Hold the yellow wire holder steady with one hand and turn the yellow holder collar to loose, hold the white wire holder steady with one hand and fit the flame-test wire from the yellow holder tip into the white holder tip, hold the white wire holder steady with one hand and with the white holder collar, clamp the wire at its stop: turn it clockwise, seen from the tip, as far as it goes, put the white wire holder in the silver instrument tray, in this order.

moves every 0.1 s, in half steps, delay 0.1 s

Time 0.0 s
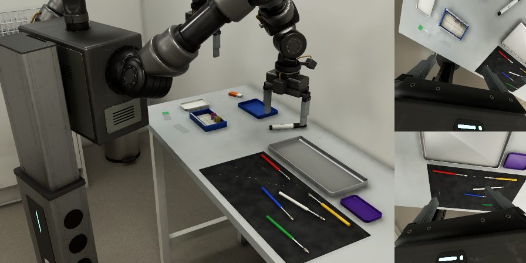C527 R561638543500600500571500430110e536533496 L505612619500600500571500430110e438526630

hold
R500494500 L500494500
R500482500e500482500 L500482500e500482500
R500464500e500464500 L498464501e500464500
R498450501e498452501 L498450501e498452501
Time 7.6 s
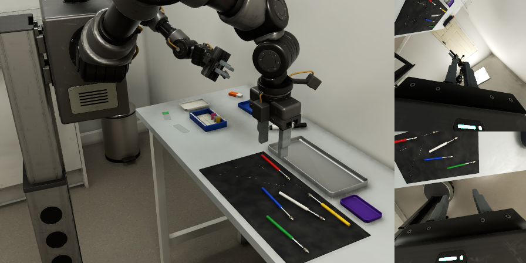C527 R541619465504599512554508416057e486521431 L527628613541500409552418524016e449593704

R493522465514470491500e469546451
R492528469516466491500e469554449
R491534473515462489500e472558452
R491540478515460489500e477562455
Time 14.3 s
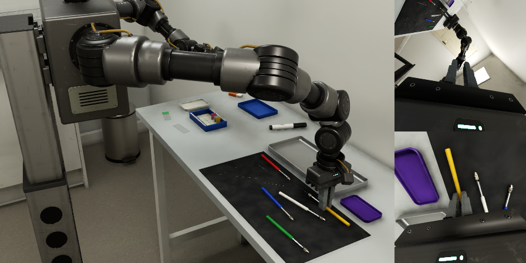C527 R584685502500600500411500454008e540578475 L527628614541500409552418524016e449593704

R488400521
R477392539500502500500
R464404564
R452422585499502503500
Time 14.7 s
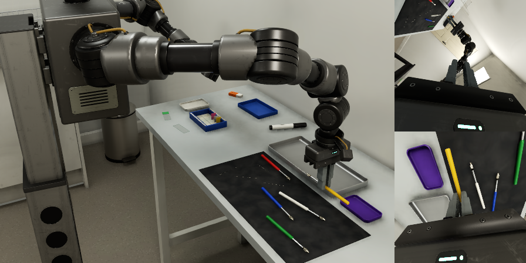C527 R581665508501600501411501455008e539565473 L526628613541500409552418524016e449593704

R445436598499502503500
R445444602
R443446603501502502500
R441446603e502460565
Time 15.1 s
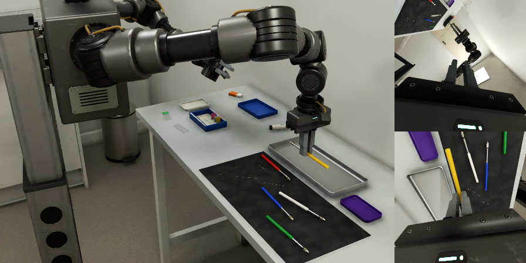C527 R570652528500600500410500456008e540557482 L527628614541500409552418524016e449593704

R442446601500502500500
R443446603500502500500
R444448600
R444448600500502500500
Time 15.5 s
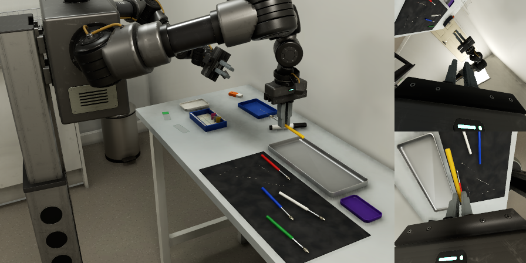C527 R558641549500600500410500457008e539549497 L527628614541500409552418524016e449593704

R449452588500504500500e481452578
R456458577e478454570 L501500496501500497500
R465466560e483470552 L513498468508500485500
R474476544e489486537 L528500436512500473500
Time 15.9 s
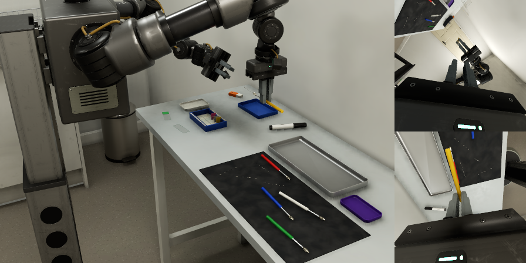C527 R548631567500600500409500459008e536541511 L527628613541500409551417523016e451593703

R488488523e494492521 L541500411515500468500e578498454
Re496496508 L544500402514500470500e602472431
L540498409509500482500e593472430
L534498422e567492441
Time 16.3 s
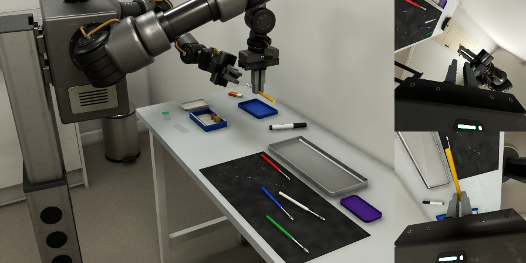C527 R545629571500600500409500459008e535540514 L535628595541500409532406514016e469590691

L525498441e541508457
L518498458e528506470
L508500480
L504500492
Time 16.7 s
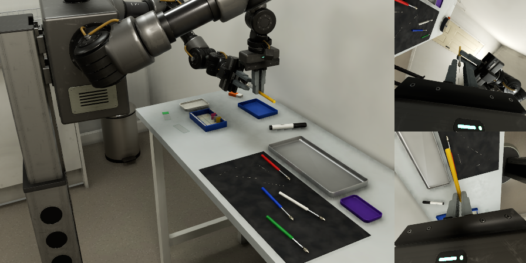C527 R545629571500600500409500459008e535540514 L540628584541500409531406514016e476591684

hold
hold
L498500501499500498496
hold
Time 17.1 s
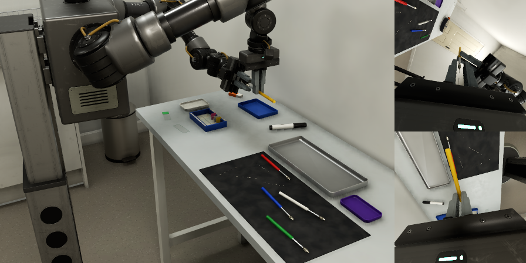C527 R545629571500600500409500459008e535540514 L540628583541500409531406514016e476591684

hold
L500502500500500500496
L499502498500500500497
L497500499500500500497
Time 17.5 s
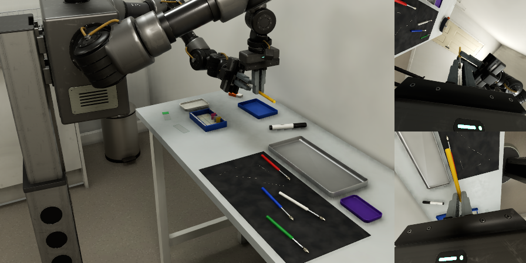C527 R545629571500600500409500459008e535540514 L540628583541500409531406514008e476591684

hold
L500498500500500500497
hold
L500500500
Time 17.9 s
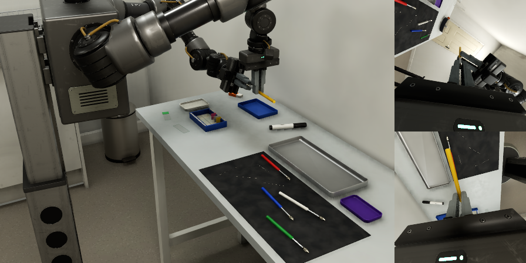C527 R545629571500600500409500459008e535540513 L540628583541500409531406514006e476591684

hold
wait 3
L500500500488500527500
L500500500475500554500
L500498500464500579500
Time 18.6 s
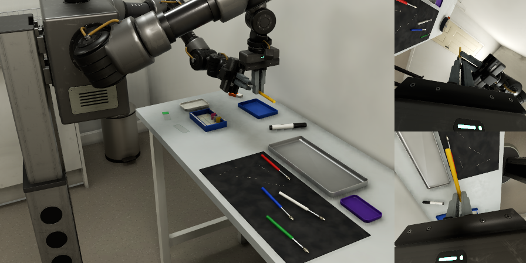C527 R545629571500600500409500459008e535540514 L540628583541500409542411519006e475593684

L498498501459500593500e488516508
L498498501455500601500
L500500500453500601500
L500500500453500601500e487522506
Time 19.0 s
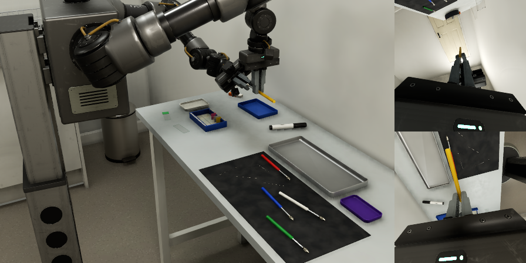C527 R545629571500600500409500459008e535540513 L540628583541500409585465538006e472597686

L500500500455500601500
L500498500453500603500
L500498500453500603500
L500498500453500603500e489520504
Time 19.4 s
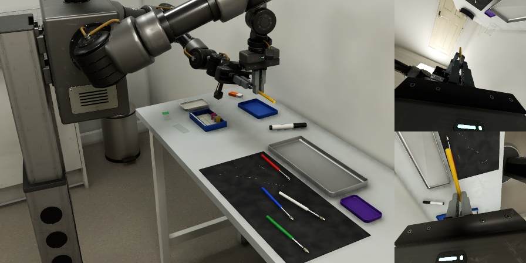C527 R545629571500600500409500459008e535540513 L540628583541500409582543537006e469602687

L500500500453500603500
L500500500455500601500
L500500500453500601500e488522502
L500500500455498601500
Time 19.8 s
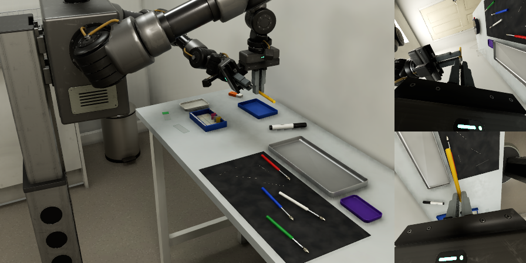C527 R546629571500600500409500459008e535540514 L540628583541500409529595513006e467606688

L500500500453500603500
L501500502453500601500
L501500502453500603500e489522499
L500500500453500603500
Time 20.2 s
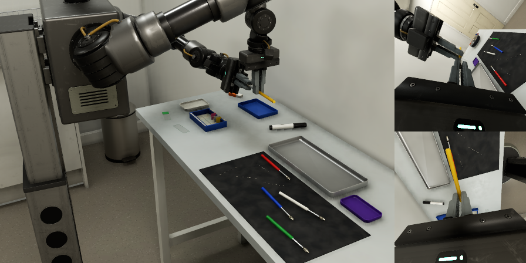C527 R545629571501600500409500459008e535540514 L540628583541499409457588480006e464611688

L500500500455500601500
L500500500455500603500e491520497
L500500500455500603500
L500500500453500603500
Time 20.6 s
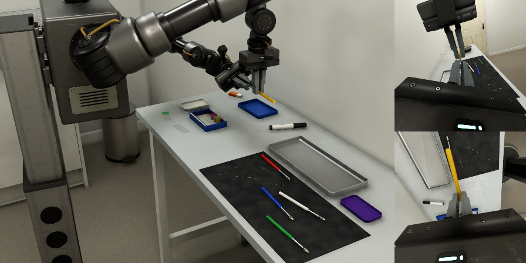C527 R545629571500600500409500459008e535540514 L540628583541500409412527461006e462615687

L500500500453500601500e490522495
L500500500453500601500
L500500500453500601500
L500500500453500603500
